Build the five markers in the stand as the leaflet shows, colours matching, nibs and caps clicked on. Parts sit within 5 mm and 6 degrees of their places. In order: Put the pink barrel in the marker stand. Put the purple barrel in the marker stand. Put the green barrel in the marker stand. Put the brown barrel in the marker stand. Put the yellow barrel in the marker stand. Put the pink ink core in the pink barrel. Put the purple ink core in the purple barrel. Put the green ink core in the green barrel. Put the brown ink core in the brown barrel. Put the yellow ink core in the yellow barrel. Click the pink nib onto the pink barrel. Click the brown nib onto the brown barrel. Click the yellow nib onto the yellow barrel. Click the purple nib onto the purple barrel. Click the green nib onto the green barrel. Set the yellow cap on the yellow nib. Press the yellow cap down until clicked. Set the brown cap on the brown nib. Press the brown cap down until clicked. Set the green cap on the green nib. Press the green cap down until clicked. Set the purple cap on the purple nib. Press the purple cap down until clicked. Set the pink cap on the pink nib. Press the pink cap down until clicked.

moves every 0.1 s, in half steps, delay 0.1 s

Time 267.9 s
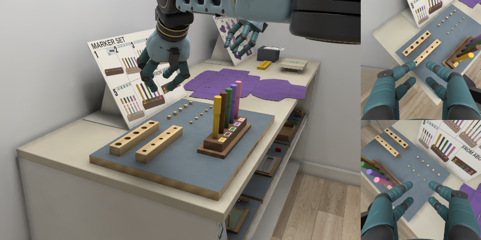C523 R550555543448584483470500595030t519477631i519523631m481524631r481476631e653524561 L495555435483584551595500532019t519518631i519482631m481482631r481518631e546506342

Re504492501
R503498512
hold
hold
hold
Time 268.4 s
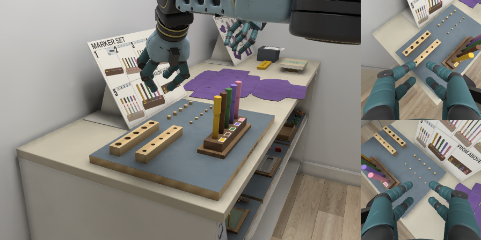C523 R550555546448584482468500595030t519477631i519523631m481524631r481476631e654523561 L495555435483584551595500532019t519518631i519482631m481482631r481518631e546506342

hold
hold
hold
hold
hold
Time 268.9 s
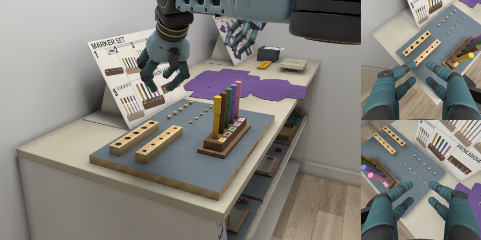C523 R550555547448584483468500595030t519477631i519523631m481524631r481476631e654523561 L495555435483584551595500532019t519518631i519482631m481482631r481518631e546506342

R502500499
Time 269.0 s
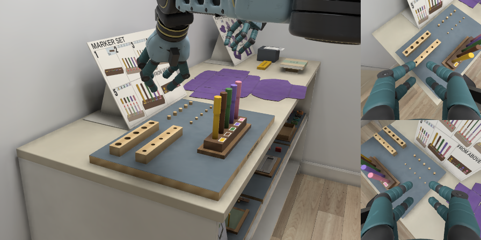C523 R550555547448584483468500595030t519477631i519523631m481524631r481476631e654523561 L495555435483584551595500532019t519518631i519482631m481482631r481518631e546506342

done
